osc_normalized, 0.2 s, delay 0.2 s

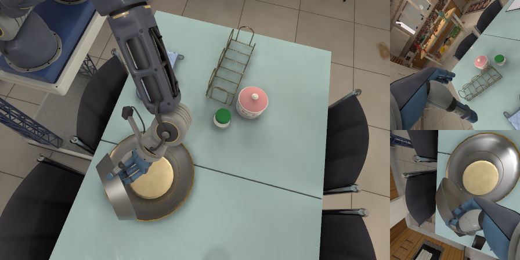R 570 -430 229, -64 -75 -14, 9 11 -99, 0, tips 14 35 104, 17 46 104, 5 46 105, -10 47 101. L 621 85 394, 0 0 -100, -100 0 0, 81, tips 13 10 103, 18 -89 104, 3 -89 105, -11 -90 102. Camera 762 -480 807, -5 36 -93, 97 25 5

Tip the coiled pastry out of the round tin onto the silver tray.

[0.078, 0.066, -0.013, -0.224, 0.230, -0.076, 1.00, 0.000, 0.000, 0.000, 0.000, 0.000, 0.000, 0.002, -0.010, -0.010, 0.000, 0.000, 0.000, 0.000, -0.004, -0.001, 0.000, 0.000, 0.000, -1.00, 0.000, 0.000, 0.000, 0.000, 0.000, 0.000, 0.000, 0.000, 0.000, 0.000, 0.000, 0.000]
